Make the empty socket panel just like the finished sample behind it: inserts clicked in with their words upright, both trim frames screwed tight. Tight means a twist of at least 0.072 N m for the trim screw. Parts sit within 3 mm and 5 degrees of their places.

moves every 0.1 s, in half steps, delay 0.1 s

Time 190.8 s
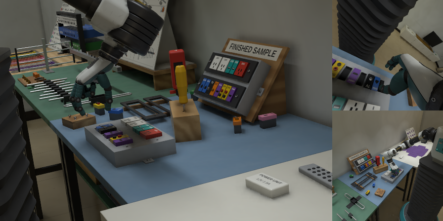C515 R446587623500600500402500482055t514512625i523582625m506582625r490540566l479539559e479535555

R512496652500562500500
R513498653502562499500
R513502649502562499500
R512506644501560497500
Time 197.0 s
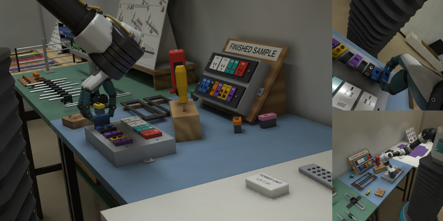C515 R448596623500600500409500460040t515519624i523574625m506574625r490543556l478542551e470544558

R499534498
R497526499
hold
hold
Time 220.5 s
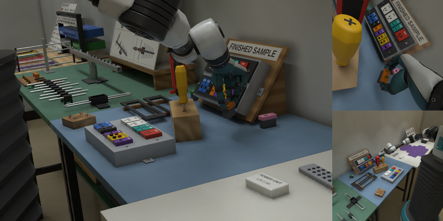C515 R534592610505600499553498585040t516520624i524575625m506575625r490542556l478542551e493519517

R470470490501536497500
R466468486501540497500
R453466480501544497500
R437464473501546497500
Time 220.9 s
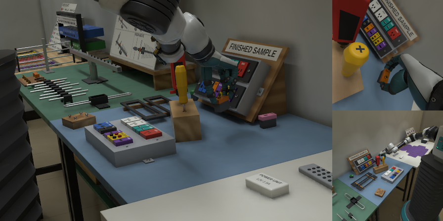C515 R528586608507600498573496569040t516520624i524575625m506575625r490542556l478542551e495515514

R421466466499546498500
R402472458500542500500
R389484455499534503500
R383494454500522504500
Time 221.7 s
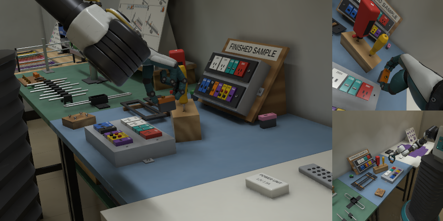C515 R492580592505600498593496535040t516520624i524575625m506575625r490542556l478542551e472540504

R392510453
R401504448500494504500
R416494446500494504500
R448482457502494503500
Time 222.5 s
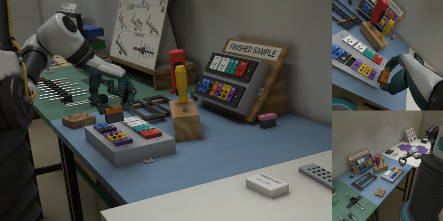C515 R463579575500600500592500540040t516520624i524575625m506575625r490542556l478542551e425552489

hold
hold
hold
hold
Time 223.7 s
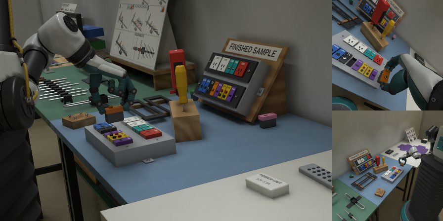C515 R463579578500600501592500540040t516520624i524575625m506575625r490542556l478542551e424553494

B540514499
B544516499
B542515499
B536513499
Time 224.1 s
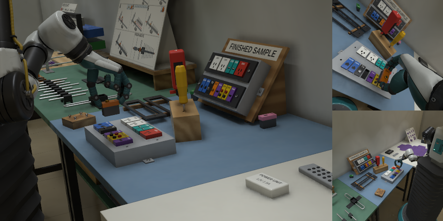C515 R458579599500600500592500540040t516520624i524575625m506575625r490542556l478542551e419553513

B527510499
B516506499
hold
hold
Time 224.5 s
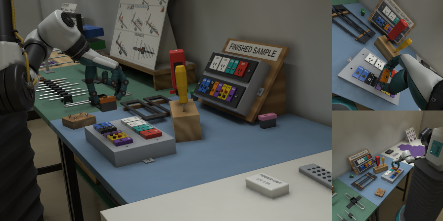C515 R456579606500600500592500540040t516520624i524575625m506575625r490542556l478542551e418552520

hold
hold
hold
hold
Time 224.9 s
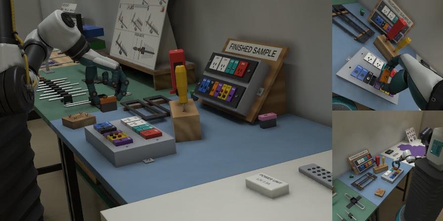C515 R456579605500600500592500540040t516520624i524575625m506575625r490542556l478542551e417552520

hold
hold
hold
R497516502
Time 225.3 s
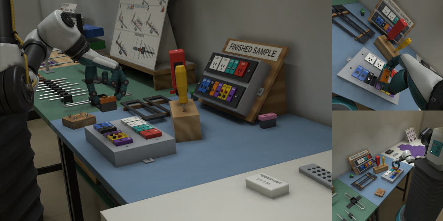C515 R456579606500600500592500540040t516520624i524575625m506575625r490542556l478542551e417552520

R494534501
R494552501
R494554501
R496538500
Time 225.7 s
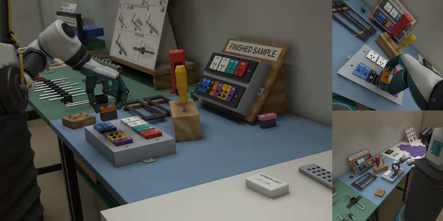C515 R456587605500600500592500540040t516520624i524575625m506575625r490542556l478542551e415552519

hold
R498500501
hold
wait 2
R498506504
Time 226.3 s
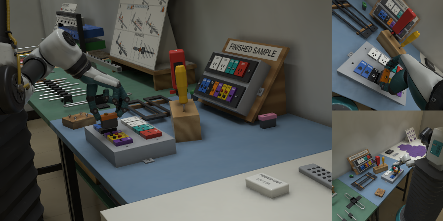C515 R455590605500600500592500540040t516520624i524575625m506575625r490542556l478542551e414551518

R498514504502502499500
R498518501
R497518499
R498516501
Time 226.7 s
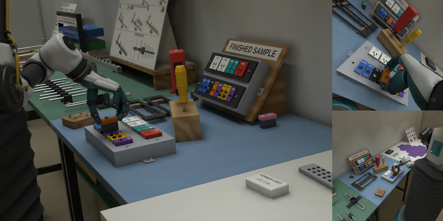C515 R455594605500600501592500539040t516520624i524575625m506575625r490542556l478542551e413551517

R498516504500502500500
R498524504
R497534502
R498526501
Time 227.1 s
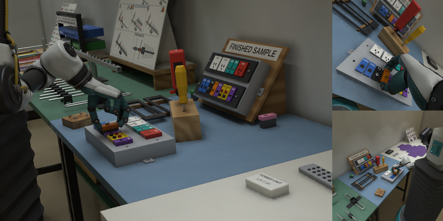C515 R455599605500600501592500538040t516520624i524575625m506575625r490542556l478542551e412551518

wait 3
Rt501509498i500496499m500496499
Rt499500500i500499500m500499500
Rt500498500i500502500m500502500
R498490501t500496500i500504500m500504500
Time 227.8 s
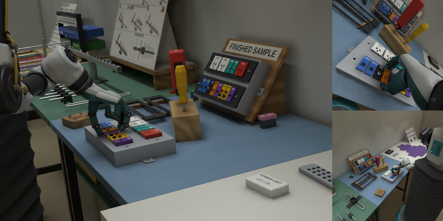C515 R455601605500600501592500538042t515519624i524576625m506576625r490542556l478542551e412551518

R498470501t500493500i500507500m500507500r500499502l500499501
R499454503i500505500m500505500r500497503l501498504
R512464509501500495500i500502500m500502500r500499506l500499503
R523484514503500489500t500499500r500499504l501498505
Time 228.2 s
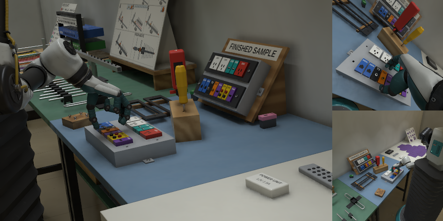C515 R456594606501600501592498538055t515512624i524582625m506582625r490540560l478541554e414551518

R531498516505500485500r500500503l500500503
R531504516505500485500r500500502l500500503
R518510510r500500502l500500502
R506516506r500500502
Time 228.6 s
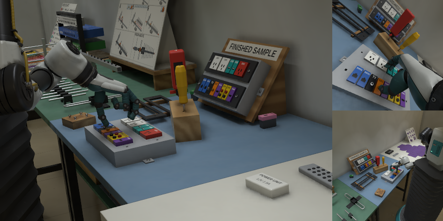C515 R462595608510599504592490538055t515512624i524582625m506582625r490540563l478540557e418551518

R498522504r500500502
R497528502499500498500r500500502l501500501
R498530501
Rt503500501l500499501
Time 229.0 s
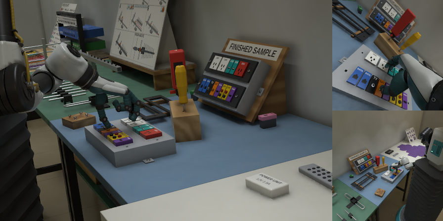C515 R462596609510599505592489538054t512513623i524582625m506582625r490540566l479540559e419551519

hold
Rt505499502
hold
R502514496t506490502i500507500m500507500
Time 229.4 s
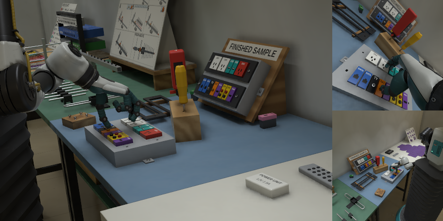C515 R462596609508600504592491539054t512513624i524582625m506582625r490540566l478539560e420552519

R502488496t507488501
R502464508t507487501l501500500
R501446529t502492500
R503448563500500500500t498501499
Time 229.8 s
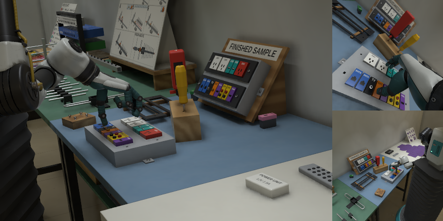C515 R463591611510599504592490538073t519500625i524589625m507589625r490540566l479539560e420553521

R508462603499500503500t496504499
R513476634498500504500
R516486649498500504500
R516494654496500505500
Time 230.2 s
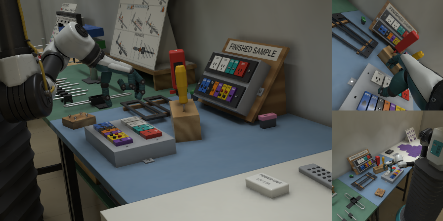C515 R466586635507600503592492538069t515504624i524589625m507589625r490540566l479539560e422563549

R515496652499500505500
R517496651499500505500
R517496651499500505500
R515504645
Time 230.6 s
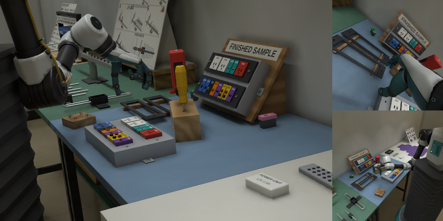C515 R469586666503600500592497538069t515504624i524589625m507589625r490540566l479539560e424561582

R514520632500502504500
R511546599
R506570560501500502500
R500578523
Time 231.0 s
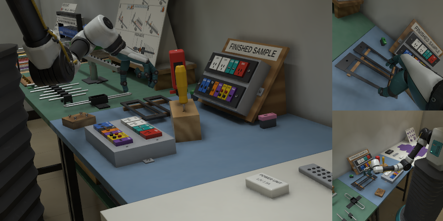C515 R472595687500600499593500537069t515504624i524589625m507589625r490540566l479539560e424553602

R498564504
R498538497
R498516497
hold
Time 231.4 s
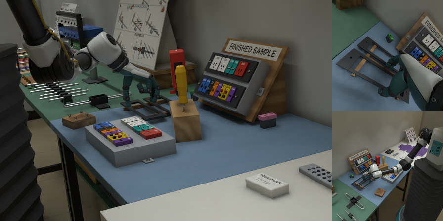C515 R472604688500600500593500538069t515504624i524589625m507589625r490540566l479539560e424553602

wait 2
R499496498
hold
R500494496
hold
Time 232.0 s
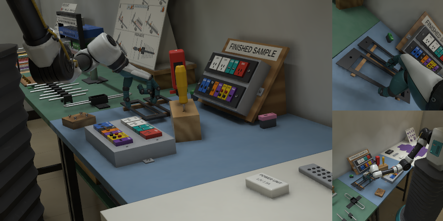C515 R472604688500600500593500538069t515504624i524589625m507589625r490540566l479539560e424553602

hold
hold
R499506498
R499514498
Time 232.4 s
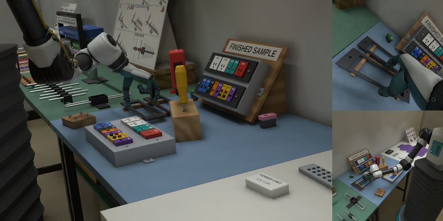C515 R472604688500600500593500538069t515504624i524589625m507589625r490540566l479539560e424553602

R499520498
R497518499
R497510499
hold
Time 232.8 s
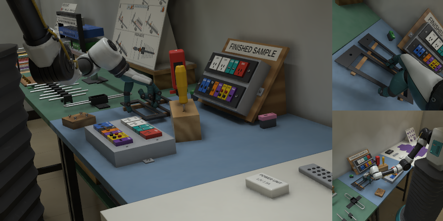C515 R472609688500600500593500538069t515504624i524589625m507589625r490540566l479539560e424553602

hold
Rt500506500i500495500m500495500
hold
Rt500506500i500495500m500495500
Rt500505500i499498500m500499500
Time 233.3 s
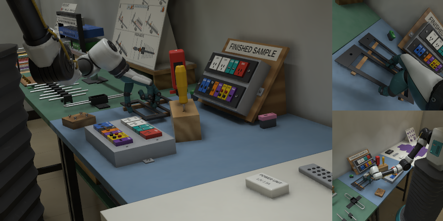C515 R472609688500600500593500538063t515508624i524585625m507586625r490540566l479539560e424553602

Rt501514500i499494500m500495500r500501498l500501498
Rt501523498i499490500m500490499r500500497l500500497
R499494498t501524497i499488499m500489498r500500497l501500497
R499480498t501524497i499487499m499488498r500500497l501500497
R499460494m499487498r500500497
R498436478r500500497l500500498
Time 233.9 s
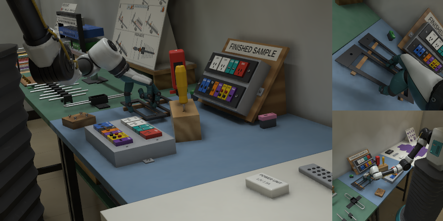C515 R472606688500600500593500538061t515509624i524585625m506585625r490540562l479539556e424553601

R499420452m500488498r500500497l500500498
R502434415
R503462386r500501498l500501498
R504484367
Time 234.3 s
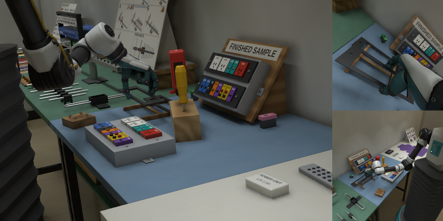C515 R473594676500600500593499538060t515509624i523585625m506585625r490540559l479540553e426559587

R505492361
R504498360498498501500r499501499l500501499
R504498360
R504498360
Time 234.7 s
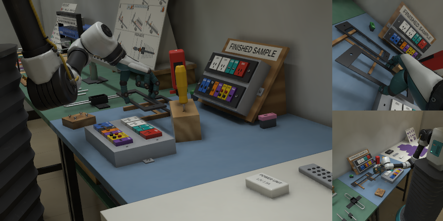C515 R474593652500600501592499538060t515509624i523585625m506585625r490541557l479541552e431562566

R505500361r500501499l500501499
R504506367
R502512380500498500500
R502520410
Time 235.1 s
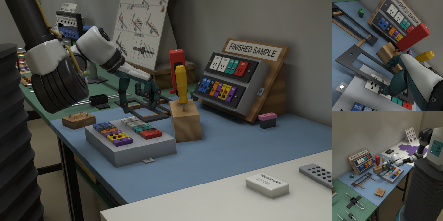C515 R475594621500600500592500539060t515509624i523585625m506585625r490542556l478542551e446549527

R501524443
R499518475
hold
R497500502497500499500
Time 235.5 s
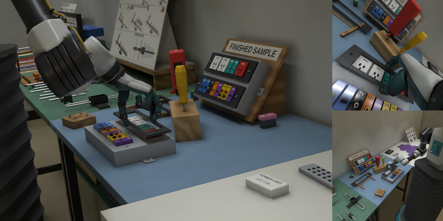C515 R475598610500600501592500539060t515509624i523585625m506585625r490542556l478542551e449542519

hold
hold
hold
hold
hold
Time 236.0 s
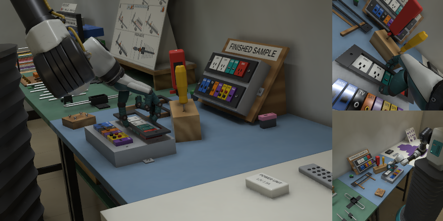C515 R475598610500600500592500539060t515509624i523585625m506585625r490542556l478542551e449543520

R499498505
R497500507
hold
hold
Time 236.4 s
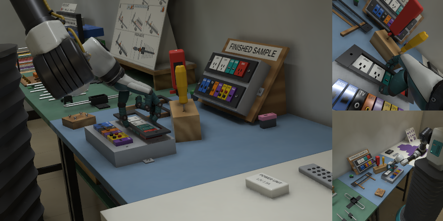C515 R475598610500600500592500539060t515509624i523585625m506585625r490542556l478542551e448544520

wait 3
R498500504
R498502504
R497504502
R498504501
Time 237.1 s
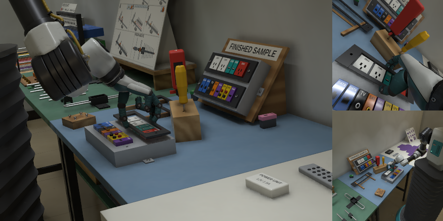C515 R475599610500600500592500539060t515509624i523585625m506585625r490542556l478542551e447544520

R498506501
R498508504
R498506504
hold
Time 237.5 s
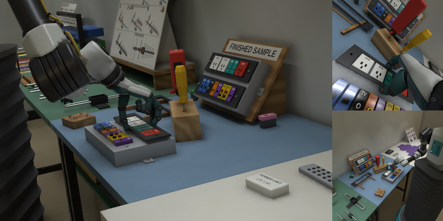C515 R475601611500600500592500539060t515509624i523585625m506585625r490542556l478542551e446545521

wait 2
Rt500512499i500494500m500494499
Rt501500500i500499500m500499500
Rt500498500i500502500m500502500
Rt500497500i500504500m500504500
Rt500494500i500508500m500508500r500499502l500499501
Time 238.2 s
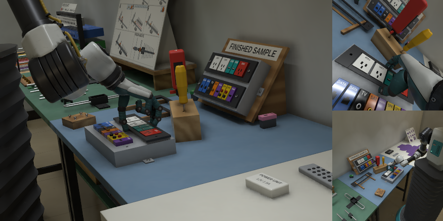C515 R475601611500600500592500539065t515507624i524586625m506586625r490542556l478542551e446545521

Rt500494500i500506500m500506500r500497503l501498505
Rt500496500i500503500m500503500r500499506l500499503
Rt500499500r500499504l501499505
R498494501r500500503l501499504
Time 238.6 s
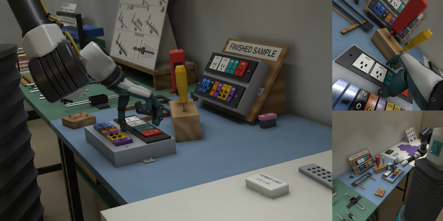C515 R475601611500600500592500539077t515501624i524593625m506593625r490540562l478540555e446545521

R498486501r500500502
R498476508r500500502l500499502
R496464521r500500502
R494456548r500500502l500500501
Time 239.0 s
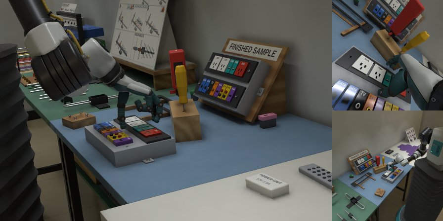C515 R475597612500600500592500539077t515501624i524593625m506593625r490540564l479539559e448545522

R490454583
R488464615
R486480635
R485494642r500500501
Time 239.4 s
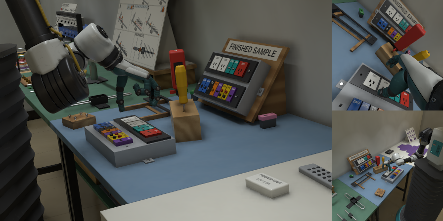C515 R473590632500600500592500539077t515501624i524593625m506593625r490540565l479539559e438558545

R490498642500502500500
R504498638
R524496633
R543496628
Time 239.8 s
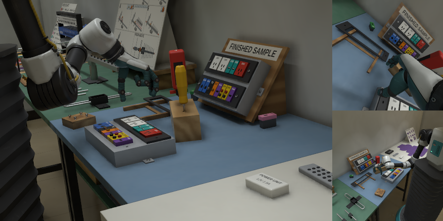C515 R473590657500600499592500538077t515501624i524593625m506593625r490540566l479539559e430562569

R556496627
R559500621
R556506609
R549518592
